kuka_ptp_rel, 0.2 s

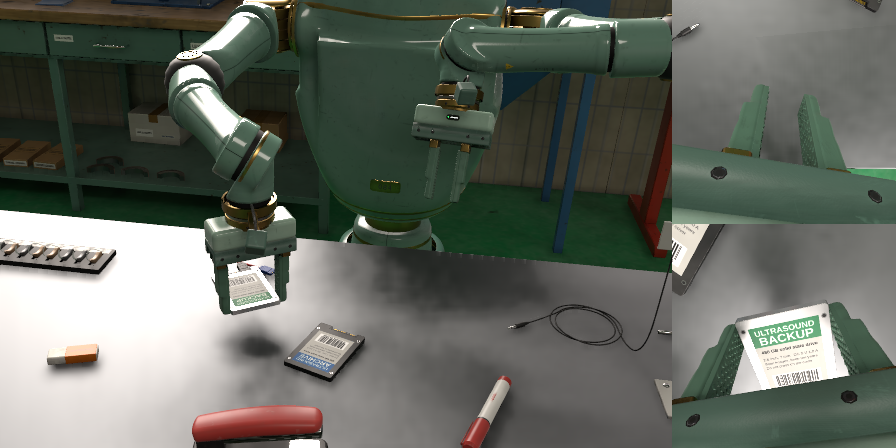R joints 96 11 -85 52 -131 108 -31, 646 -106 53, -1 0 -100, 60 -80 -1, 69. L joints 117 41 -96 133 -139 100 58, 466 126 158, 45 -5 -89, -9 -100 0, 26. Torso joints 229. Camera 1429 174 595, -87 -18 -46, -22 98 2

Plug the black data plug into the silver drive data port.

R: PTP_REL {A1 0.07, A2 0.32, A3 -1.17, A4 -2.80, A5 1.69, A6 -1.60, A7 -10.38}
R: GRIP(58.9)
L: PTP_REL {A1 0.02, A2 -0.09, A3 0.00, A4 -0.03, A5 0.00, A6 0.04, A7 0.03}
